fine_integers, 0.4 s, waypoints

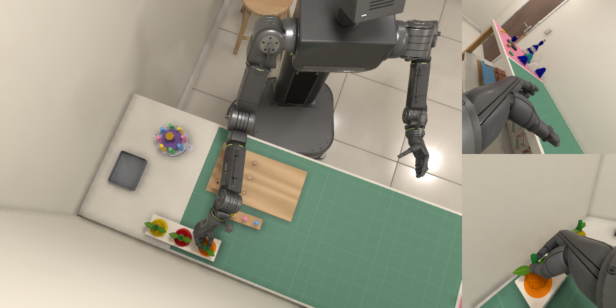R 696 -394 87, 71 9 -70, 16 -99 3, 1, tips 13 30 105, 13 50 105, 5 37 54, -8 35 48, -18 34 44. L 382 333 77, 76 -64 10, -64 -76 8, 81, tips 13 10 103, 18 -89 104, 3 -89 105, -11 -90 102, -24 -88 86. Base. Camera 647 -285 1384, -21 -2 -98, -4 100 -2
69557,-39355,8655,-28503,-2417,-12054,114,1276,2954,10465,1320,4956,10542,549,3700,5423,-813,3548,4847,-1796,3379,4378,38168,33337,7718,17103,-5450,18475,8060,1263,1030,10332,1775,-8900,10427,333,-8949,10526,-1057,-9013,10209,-2364,-8787,8574,0,0,0

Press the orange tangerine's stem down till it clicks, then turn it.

69617,-39430,8459,-26429,-7094,-11284,43,1363,3685,10265,1425,4253,10330,545,3697,5408,-825,3476,4914,-1768,3382,4369,38183,33358,7704,17100,-5446,18480,8060,1263,1028,10332,1775,-8898,10428,333,-8947,10526,-1057,-9014,10208,-2364,-8787,8575,1,4,0
